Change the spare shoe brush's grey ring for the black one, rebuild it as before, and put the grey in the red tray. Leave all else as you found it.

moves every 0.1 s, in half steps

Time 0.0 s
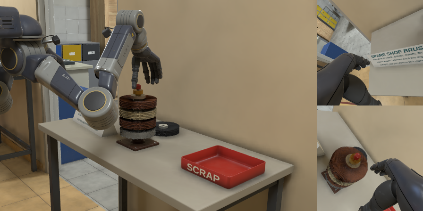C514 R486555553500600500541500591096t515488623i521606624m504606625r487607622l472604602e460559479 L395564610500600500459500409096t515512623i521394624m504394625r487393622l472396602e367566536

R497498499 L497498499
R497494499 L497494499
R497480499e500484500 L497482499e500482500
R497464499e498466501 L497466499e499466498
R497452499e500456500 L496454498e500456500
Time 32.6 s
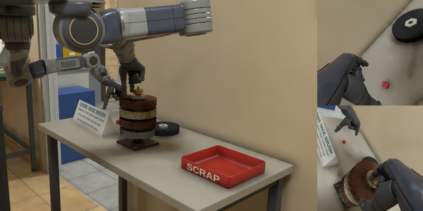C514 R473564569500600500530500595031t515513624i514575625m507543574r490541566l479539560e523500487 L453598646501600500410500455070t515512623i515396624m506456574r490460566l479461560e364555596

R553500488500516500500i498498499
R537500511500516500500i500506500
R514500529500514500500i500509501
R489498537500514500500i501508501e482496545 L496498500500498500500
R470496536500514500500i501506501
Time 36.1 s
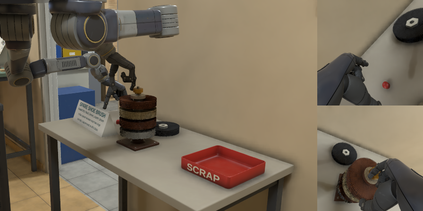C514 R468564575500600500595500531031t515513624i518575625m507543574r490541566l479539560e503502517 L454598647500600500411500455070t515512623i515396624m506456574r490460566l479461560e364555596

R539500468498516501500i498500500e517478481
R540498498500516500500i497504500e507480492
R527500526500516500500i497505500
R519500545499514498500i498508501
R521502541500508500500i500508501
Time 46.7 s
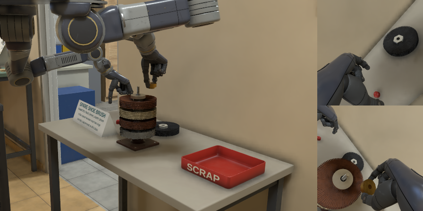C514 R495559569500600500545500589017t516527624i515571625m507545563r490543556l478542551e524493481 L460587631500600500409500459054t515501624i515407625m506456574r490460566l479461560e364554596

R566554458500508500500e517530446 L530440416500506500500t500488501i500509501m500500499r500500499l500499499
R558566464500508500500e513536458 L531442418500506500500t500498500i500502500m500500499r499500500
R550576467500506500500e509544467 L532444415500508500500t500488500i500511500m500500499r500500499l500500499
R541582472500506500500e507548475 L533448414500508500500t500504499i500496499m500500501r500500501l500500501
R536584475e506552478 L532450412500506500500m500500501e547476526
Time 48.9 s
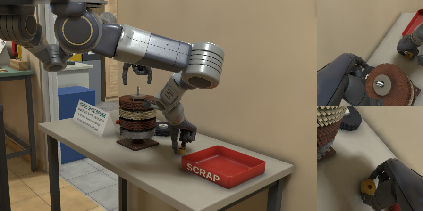C514 R520614554500600500555500584017t515527624i515571625m507545563r490543556l478542551e526528464 L480558579500600500404500471051t515498624i515408626m506456574r490460566l479461560e395541608

hold
Rt500507499i501493499 L499514498t500493501i500504500
Rt499500500i500499500 L499532498
Rt500499500i500501500 L497538499t500494500i500504500
R499496498t500498500i500503500 L497538499i500504500
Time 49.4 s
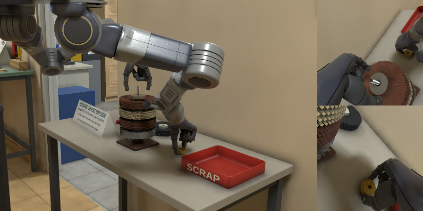C514 R520614554501600500555500584020t515524624i515573625m507545563r490543556l478542551e526528464 L480564579500600500404500471042t515492625i515413626m506456574r490460566l479461560e393545606

R499478498t501497500i500504500 L497536499t500497500i500504500
R499456498t500490500i500508500m500499503r500499502l500499501 L499532498t500496500i500504500
R497444499t500487500i500508500m500499507r500497503l501497503e510458497 L499518498i500504500
R499440498m500498507r500498506l500499504e510452497 Lt500497500i500504500
R499444498m500500506r500499504l500499503e507458496 L497500499t500497500i500505500
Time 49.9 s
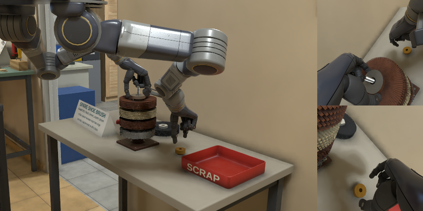C514 R520601554501600500555500584036t515512624i515582625m507543570r490540561l478540554e527519463 L480570579500600500404500471034t515487624i515419626m506456574r490460566l479461560e390549604

R497454499m500500505r500500503l501499506e505464497 Lt500497500i500505500
R497472499r500500502 Lt500497500i500500499
Rr500500502 Lt500496500i500499500
Rr500500502 Lt500501500
Rr500500502 L499496498t500497500i500506500m500500499r500500499l500500499
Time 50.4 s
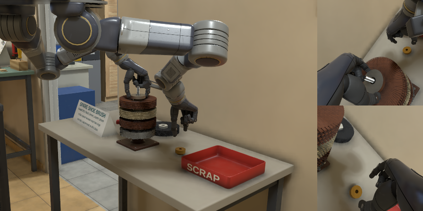C514 R520597554501600500555500584038t515510624i515583625m507544574r490540564l479539559e528515462 L480570579500600500404500471032t515485625i515419626m506456574r490460566l479461560e390549604

Rr500500502 L499480498t500492499i501512499m500500497r500500497l500500497
L499464498t501487498i502514498l501500497e512476514
L499452498m500500497r500500497
L499448498t501486498i501513498m500500497r500500497l501499498
L497452499m500500497l500500498
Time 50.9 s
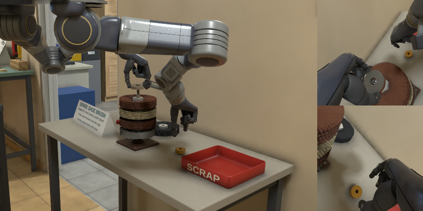C514 R520597554501600500555500584038t515510624i515583625m507544574r490540566l479539559e528515462 L480559579500600500404500471029t515484624i515422625m506456570r490460562l479460556e394543607

L497462499m500500497r500500497l500500498
L498478497m500500497r500500497l500500498
L499492498
Lm500500497r500499497l500499498
hold
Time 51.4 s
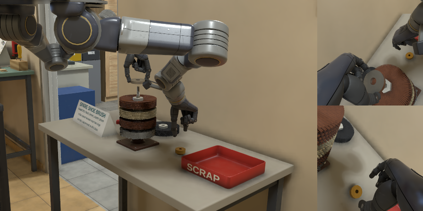C514 R520597554501600500555500584038t515510624i515583625m507544574r490540566l479539559e528515462 L480555579500600500404500471029t515484624i515422625m506456565r491459558l479459553e396540608

R496496500501500502500t500504500i500495500 L498498504m500500497l500499498
R486480504503504505500t500511500 L492502526m500499498r499499499
R472462507508508509500t500510500i500495500 L484506553500502500500
R459446512510512513500t500504500i500495500 L478514577499504498500e440510500
R448434514512516516500t500502500i500495500 L474522591499504498500r500498499l500499499
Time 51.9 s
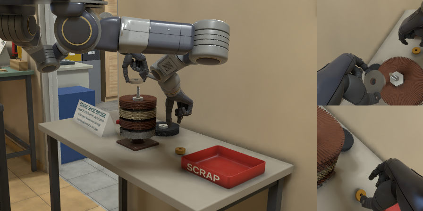C514 R515589556494600505560500580026t515520624i515577625m507544574r490540566l479539559e528514461 L478557589500600500404500473030t515484624i515422625m506455563r490458557l478459552e387542608

R444428516514518517500t500499500i500499500e501490502 L473536594500504500500
R444428516514516517500t500505499i500495499m500500499r500500499l500500499e500492507 L476548587500504500500
R444430516514516517500t500501500i500498500m500500501r500500501l500501500e500494512 L479560579500504500500
R447434512516516516500t500503500i500496500m499500500r500501500e500494512 L481572571502504499500
R457446509511512512500t500498500i500502500r500500501l500500501e499498514 L484582560
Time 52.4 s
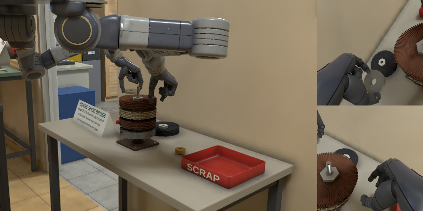C514 R499570561480596521572500570021t515522624i515572625m506543574r490540566l479539559e528512463 L472572613500600499403500477030t515484624i515422625m506455563r490457556l478458551e374549603

R469460506509510508500t500499500i500501500e501502509 L484584553502502499500
R483480503 L485588550
Rm500500501 L487590549500502500500
L488588546
L487588545503502501500e505514488
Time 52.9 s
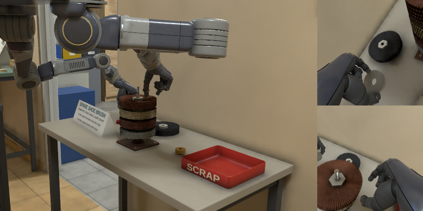C514 R495565562478594526575500566023t515521624i515573625m506543574r490540566l479539560e528512464 L468599629500600499402500479030t515484624i515422625m506455563r490457556l478458551e371557596

L489584537e508512491
L493576527502502499500e513514490
R499498498 L497558511
L498536504
L499516498
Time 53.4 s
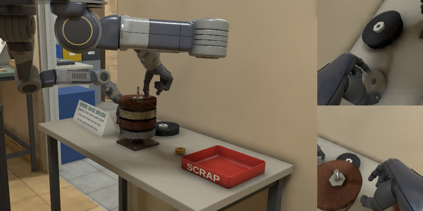C514 R495565562478594525575500566023t515521624i515573625m506543575r490540566l479539560e528512464 L467615634500600500402500480030t515484624i515422625m506455563r490457556l478458551e373560593

hold
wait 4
Lt501493499i501507499
Lt500501500i500501500
Lt500502500i500498500
L498500497t500503500i500497500
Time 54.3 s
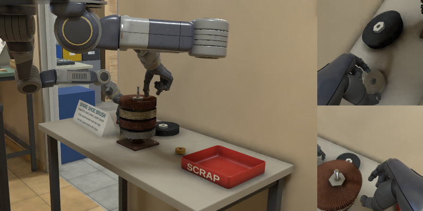C514 R495565562478594525575500566023t515521624i515573625m506543575r490540566l479539560e528512464 L467615634500600500402500480032t515485624i515421625m506455563r490457556l478458551e373560593

L498486497t500504500i500496500
L498468497t500509500i500493500m500501503r500501502l500501501
L499456498t500513500i500489500m500500506r500502505l501503503
L499460498t500510500m500500506r500501504l501502506
L499476498m500500506r500502506l501502505
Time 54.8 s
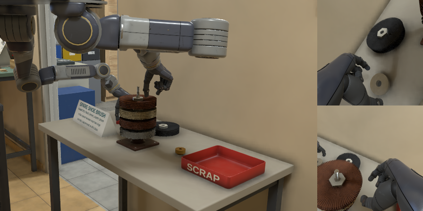C514 R495565562478594525575500566023t515521624i515573625m506543575r490540566l479539560e528512464 L467608634500600500402500480051t515498624i515408625m506456569r490458560l479460555e372559594

Lm500501505r500501505l500500502
Lm500501504r500501504l500500502
hold
Lr500500502
Lm500500501l500500502
hold
L500498496
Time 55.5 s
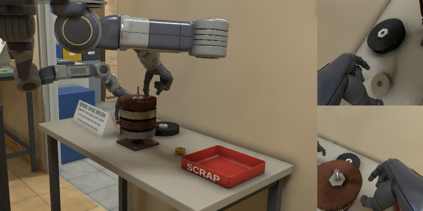C514 R495565562478594525575500566023t515521624i515573625m506543575r490540566l479539560e528512464 L467607634500600500402500480051t515499624i515408625m506457574r490460566l478461559e372559595

hold
Ll501500500
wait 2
L499480482495492499500t500491500i500509500
L498458464490486499500t500487500i500513500e487498498
L497440446486480496500t500488500i500512500e481500495
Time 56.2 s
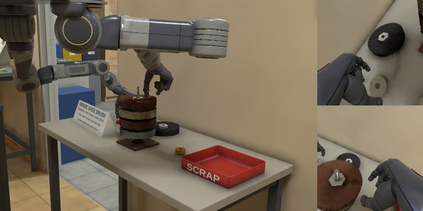C514 R495565562478594525575500567023t515521624i515573625m506543575r490540566l479539560e528512464 L467603630501600496403500475040t515492624i515416625m506457574r490460566l479461559e370559594

L495428436485476495500t500489500i500512500e483504491
L495424431483474494500t500491500i500505500e489508488
L496424433483472494500t500498500i500505500e494508490
L496426433484472493500t500498500e497508490
L495426431483474491500t500501500i500502500e500506493
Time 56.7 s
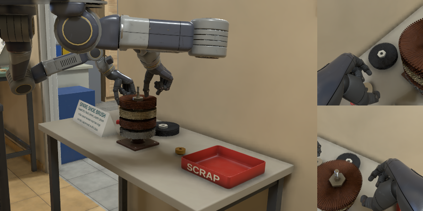C514 R495565562478594525575500567023t515521624i515573625m506543575r490540566l479539560e528512464 L466585614509598484411500454025t515482624i515426625m506457574r490460566l479461559e367561591

L495426431483474491500t501494499i501506499m500500499r500500499l500500499
L496430433485474490500t500499500i500501500m500499500r500501500l500501500
L498442444488480491500t500494499i500505499m500500499r500500499l500500499
L498458460490486494500t500500501i499498500m500500501r500500501l500500501
L497478479495492499500
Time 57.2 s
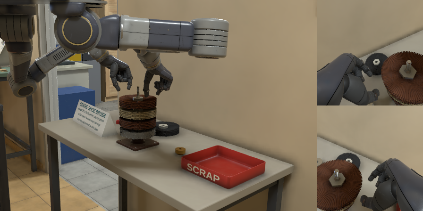C514 R495565562478594525575500567023t515521624i515573625m506543575r490540566l479539560e528512464 L466567597522594475424501435019t515477624i515430625m506457573r490460566l479461559e369563589

Li500497501
Lt500501500
Lr500500499
R499504498 L499502498
R497524499 L501522495
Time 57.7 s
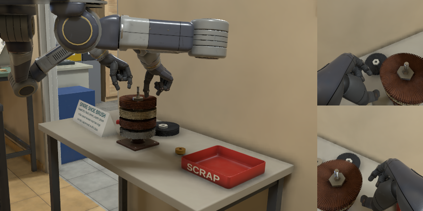C514 R495566562478594526575499566023t515521624i515573625m506543575r490540566l479539560e528512464 L466566595523594475425500433022t515479625i515427626m506457574r490460566l479461560e369563590

R494542501 L504544491e490522471
R490546506 L508546486e492522470
R487538510 L511536482e500518477
R483520514 L514520480
R483502514 L514504480
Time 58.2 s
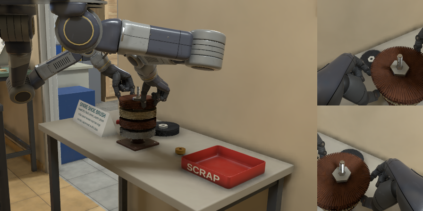C514 R493575565478594525575500566023t514521624i515573625m506543575r490540566l479539560e527519468 L469576591522594475425500433022t515479625i515427626m506457574r490460566l479461560e369568583

R487478510t500501500 L508480486
R490456506m500500499r500500499l500500499e502474511 L504456491
R490432506m500500498e504456507 L502432492i501501500
R489418504r500500498e503454505 L502418492t503499500
R489418502l501500499e503456501 L504420491
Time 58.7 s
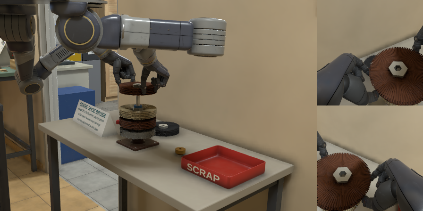C514 R492560565479594525575500566022t512521624i514574625m506543573r490540565l478539559e528511470 L469561591522594475426500432022t513479624i514427625m506457574r490460566l479461560e374561593

R493428495501498502500 L506430483499504498500
R498446476501500502500 L510448464t504499500
R502464455e502478455 L516464444499506498500i502502500
R509472432503502501500e501484430 L525472423499508498500e553474525
R513474414501504502500e497492407 L532476408499510498500t505500500
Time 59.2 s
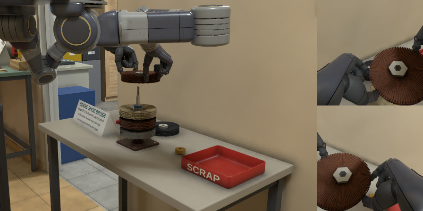C514 R495549554479594526578500563022t512522624i514574625m506543573r490540564l479539558e528504460 L473550580522594475424500435022t513479624i514427626m506457575r490460566l479461560e385552602

R514484404501504502500e487496394 L533484398497512499500
R513498402501504502500e478506386 L534496395497512499500t505499500i502502500
R513522410501504502500e470524388 L531520401499510498500t505499500
R511546420501504502500e462536395 L529546410499508498500i503503500
R508568433500504500500e457548409 L522568423499508498500e528518484
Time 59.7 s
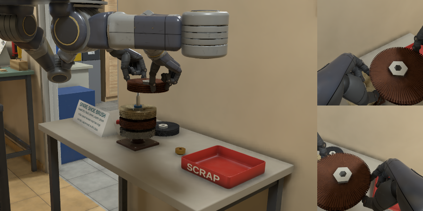C514 R501553531481594527581500558022t512522624i514574625m506543573r490540564l479539558e521507429 L480554559520594473420500440022t514479624i514427625m506457575r490460566l479461560e401551601

R505582444e453556423 L519582433497508499500t506499500e501542465
R503588452501500502500e448556430 L517588442497508499500t505499500i502503499e486554452
R499590454503502501500e443554438 L515592443499508498500i502503499e485548458
R499590454503502501500 L515594443t504498500e487540466
R500590456 L515592443499506498500t502498500i501501500e489536465
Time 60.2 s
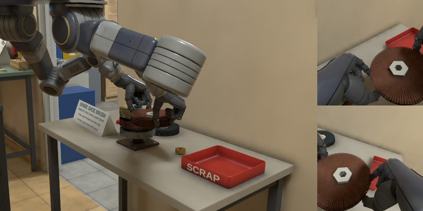C514 R505577516482594528584500555022t512522624i514574625m506543573r490540564l479539558e506521409 L485578545519594473418500443022t515480624i515427625m506457575r490460566l479461560e399562592

R500592456500502500500 L515592443497506499500t500498500m500500499l500500499e493532465
R500590456 L515590443497506499500i500500501m500500498r500500499e497528467
R500584461503500501500 L514584448499506498500e498524469
R499576466503500501500 L512576454498506497500i501502500r500500499e500520472
R495560480 L508562465
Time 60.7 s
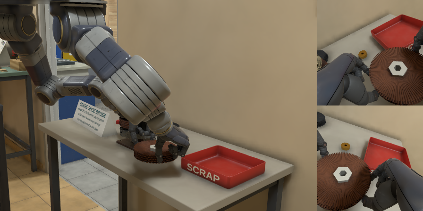C514 R508601503483594529585500552022t513522624i514574625m506543573r490540564l479539558e490530399 L489602533518594472416500446022t513479624i514426626m506457573r490460565l478461559e398569583

R492542493501500502500 L501544478i501503500
R490520503 L500522488
hold
L499498491
hold
hold
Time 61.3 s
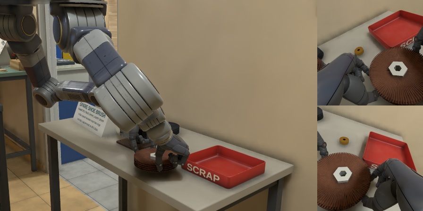C514 R508608501483594528586500552022t512522624i514574625m506543573r490540564l479539558e487534399 L490608531518594472416500446022t513479624i514427626m506457572r490460565l478461559e397570581

Re493510500
Re481520499
R491498508e474526499 L499500491
R492512507e473530502 L499512491i501501500
R494526506t502499500i501499500m500500501r500500501l500500501e480530505 L500524488t502501500i501500500m500500501r500500501
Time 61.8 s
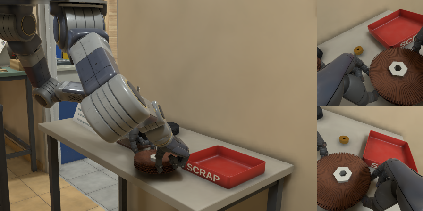C514 R508609501483594528586500552022t513522624i514574625m506543573r490540564l479539558e481538398 L490609531518594472416500446022t513479624i514427626m506457572r490460565l478461559e396571581

R492526507t502498500i501500500m500500502r500500502 L500526488t502502500i501499500m500500502l500500501
R492520507 L499522491
R496510500t503498501 L494510501t503502500
R501498490t504497501i502499501 L489500509i502500500
R505484485 L487486514t503502500
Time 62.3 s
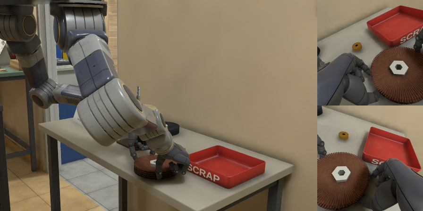C514 R508613500482594529585500552025t516519625i515575626m506543574r490540566l479539559e480540398 L489613532518594471415500447024t515481624i515425626m506457574r490460566l478461560e394571580

R508468486t501500500 L489468518t501500500
R504442491t499501500 L491440512t499500500e509482523
R501416495i499500500 L494416506i499500500e525480523
R501402497 L497402502e535482517
R499396498 L498398501e543480514
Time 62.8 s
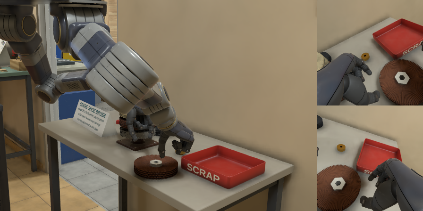C514 R510593498482594529585500552025t515519625i515574626m506543574r490540566l479539559e485525395 L487593534519594471415500447025t515481624i515425626m506457574r490460566l478461560e397567585

R497396499 L497396499e552474514
R497396502 L497396499e557468515
R496396505 L498398504e559464514
R495398512 L494400510e557458515
R492406530502498499500e512422521 L487404526500498500500e540458521
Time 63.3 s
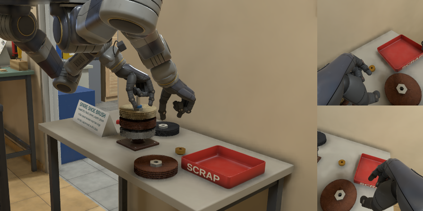C514 R510565499482594529585500553025t515519625i515574626m506543574r490540566l479539559e488494396 L487565535518594471415500447025t515481624i515425626m506457574r490460566l478461560e412558590

R487414549502496499500e531480521 L482412545500496500500e519460526
R482434568500494500500e569502543 L475434565500496500500e486474531
R477454585500492500500e598502575 L469456582500494500500e456488532
R478474598500492500500e613526596 L466476593500492500500e433502527
R476490602500492500500e607534614 L464490597500492500500e420512518
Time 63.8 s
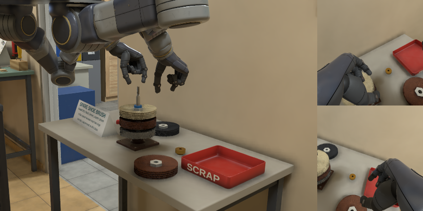C514 R505552521480594527581500558025t515519625i515574626m506543574r490540566l479539559e508492412 L480552556520594472418500442025t515481624i515425626m506457574r490460566l478461560e406553598

R473498601501492502500e590520624 L463498595500492500500e418516510
R475498600502492499500e568506627 L463500595500492500500e420516502
R476502599502492499500e552504627 L464502594500492500500e425514497
R476508599500492500500e537506624 L463508593500492500500
R477524592500494500500 L467526586500492500500
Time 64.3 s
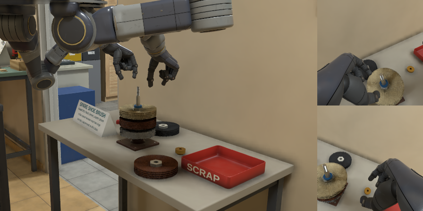C514 R499553549478594526577501564025t515519625i515574626m506543574r490540566l479539559e526495446 L470553583522594473423500436025t515481624i515425626m506457574r490460566l478461560e384557598

R479544584502494499500 L470546580500494500500
R483568563502494499500e511550575 L477568557501496502500
R490584538e503556554 L484584537503496501500
R494576517 L493576516
R498558504 L498558504e481528451
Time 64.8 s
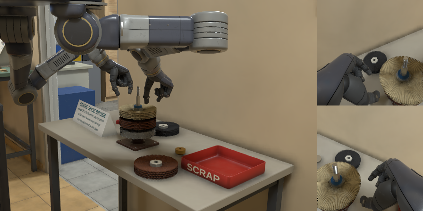C514 R495571562477594525575500566025t515519625i515574626m506543574r490540566l479539559e528508465 L466571594523594474425500434025t515481624i515425626m506457574r490460566l478461560e371569583

R499532498 L499532498
R498512497
hold
hold
R498520501t500502500i500498500 L501522497t500498500i500502500
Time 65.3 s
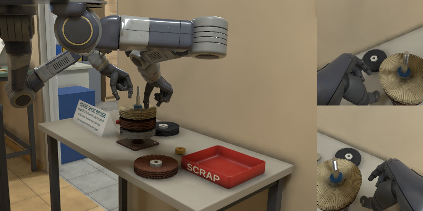C514 R495576562478594526575500566025t515520625i515574626m506543574r490540566l479539559e528512465 L466576595523594475425500434025t515481624i515425626m506457574r490460566l478461560e370571579

R495542503 L503544494t500499500m500500499l501500499
R491546508e495532519 L507546489t500498500m500499500l501500500
R486536512 L512534484i500502500m500499499
R483520514 L512518481i500501500m500500501
R483500514 L512502481
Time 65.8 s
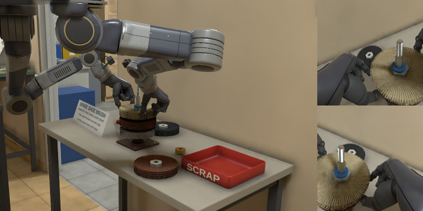C514 R493585564477594525575500566022t515521625i515573626m506543574r490540566l479539559e527519470 L469585592523594475425500434022t515479624i515428626m506456574r490460566l479461559e370575571

R490476510 L508478486
R491452505e502470508 L506454490
R490430503t503500500i501500500e505452501 L504430491t502500500
R491414505i502500499e504444502 L502416492
R491406505t504501500 L502408492t504499501i502500500
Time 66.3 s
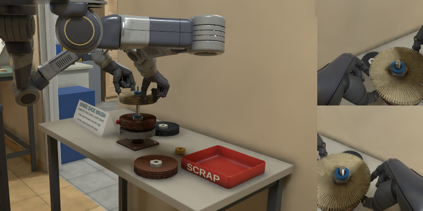C514 R493572565478594525576500565023t513520624i514573625m506543574r490540566l479539559e528510471 L469572591522594476426500433022t513480624i514427625m506457575r490460566l479461560e374570582

R492408502e500444496 L504408491e534446575
R493418500t505501500e498448492 L506418487i502500500e532446564
R493432492i502498500 L507432480t504499500i502501500e534456547
R498452473501498502500t504501500i502500501 L514454460497504499500t505500500e538468534
R506470450501500502500t502501500i501500501m500500499r500500499 L523472440497508499500i502502500
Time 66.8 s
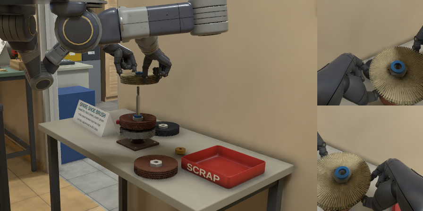C514 R494552561479594525576500565022t513522624i514574625m506543574r490540566l479539559e528498466 L471552587522594475426500433022t514479625i514426625m506457575r490460566l479461560e383558597

R514478428503504501500l500500499 L534478418499510498500t505500500
R521482412503506501500i501498500m500500498e492492398 L540482401499510498500
R524494401501504502500r500501499e480494385 L542494393499510498500i502502500
R524508401501504502500e471510378 L542508393499510498500t505500500i502503500
R521532407501504502500e464526385 L540532401499510498500
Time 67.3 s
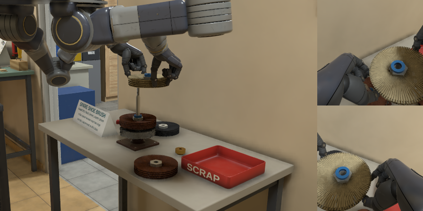C514 R503552536481594527581500559022t512522624i514574625m506543572r490541565l479539558e524497437 L481552564521594474421500439022t515479625i515427625m506457575r490460566l479461560e400553599

R518554418501504502500e458536399 L536554410499510498500
R513572430501504502500e457546414 L530572420497510499500
R510582441501502502500 L525582430497508499500t505499499
R508586445501502502500 L523588436499506498500i503502500
R507588448502502499500e448558442 L523590436499508498500e496536465
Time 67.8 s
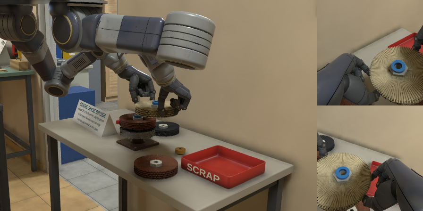C514 R509573517481594528583500555022t512522624i514574625m506543572r490541565l479539558e511510413 L489573546519594473418500443022t516480624i515427625m506457575r490460566l479461560e404562590

R507590448502502499500 L522590434e498530469
R505588449501502502500 L523588436496506498500t501499501i501502500m500500499e499526466
R505582453501502502500 L521584440496508498500t500499501i500502500r500500499l500500499e500522468
R502574460 L516576444t500499500i500501500m500500498
R498560476503500501500 L512560461499504498500i500502500
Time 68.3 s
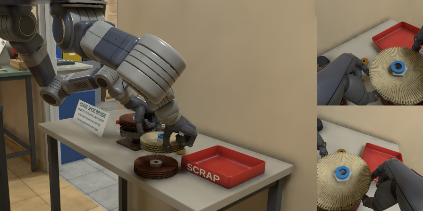C514 R513594504482594528585500552022t512522624i514574625m506543572r490541565l479539558e496521400 L494594533518594472416500446022t514479624i514427625m506457573r490460565l479461559e403569581

R495542491 L505544476
R492520502 L501522486t502499500
R490504506
hold
hold
R489512509 L498514492
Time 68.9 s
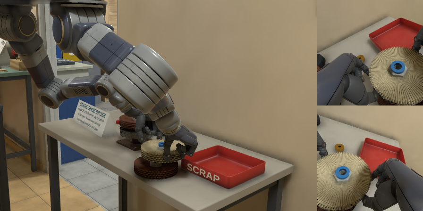C514 R513600502483594529586500552022t512522624i514574625m506543572r490541565l479539558e493526399 L495600531518594472416500446022t513479624i514427625m506457573r490460565l479461559e402571579

R487528510t503500500 L497528495i501501500
R487526510t503498500i501499500m500500501r500500501l500500501 L497528495t502501500i501500500m500500501r500500501e490502499
R491518508t502497500i501500500m500500502 L497520495i501499500m500500502l500500501
R495510499t503498500 L492510502i501499500
R500500488t503499500r500500501 L487502510t502501500i501498500
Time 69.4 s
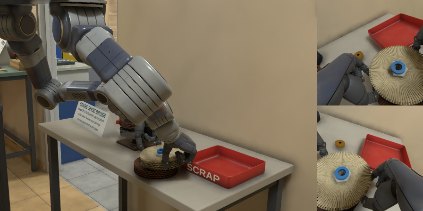C514 R513606502482594529585500552025t513520624i514575625m506543574r490541565l478539559e490530400 L494606532518594471415500447023t514480624i514426625m507457574r490460566l479461559e399571578

R505484485i502499500 L487484517t502501501i501499500
R505464488i501499500 L485464518t500501500
R484450505499498498500 L472450523
R460446523i499500500e514482504 L452444530500498500500e467490523
R441444538500496500500t499500500e520502514 L434444538500496500500i500501500e450488526
